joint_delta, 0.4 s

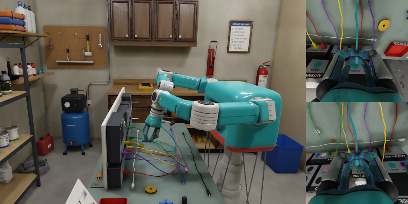R joints 97 35 -76 101 86 -89 53, 449 -53 215, 24 -5 -97, 81 55 18, 9, tips 0 -8 122, 8 0 122, 0 14 124, -15 0 124. L joints 87 42 -71 98 81 -86 26, 502 111 193, 25 -1 -97, -66 73 -18, 10, tips 0 8 123, 9 0 123, 0 -14 124, -14 0 124. Torso joints 497. Base. Camera 627 1115 626, -14 -96 -24, -99 14 2

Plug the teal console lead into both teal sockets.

R453471477349454558324491t500516490i476500483m500473482r526500483 L482454487382477541397490t500484490i477500484m500526483r526500483 B500500500
